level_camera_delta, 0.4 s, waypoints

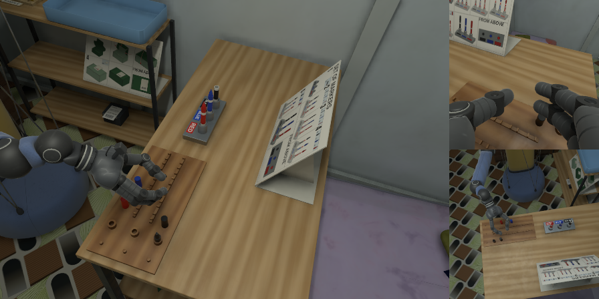R -114 738 501, 83 56 5, 5 1 -100, 30, tips 0 -27 176, 15 26 178, -15 26 178. Base. Camera 886, 6 76 65, 100 -8 0

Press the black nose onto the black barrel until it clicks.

R479529417500492499501t500499500i500500500m500501500 B500500500
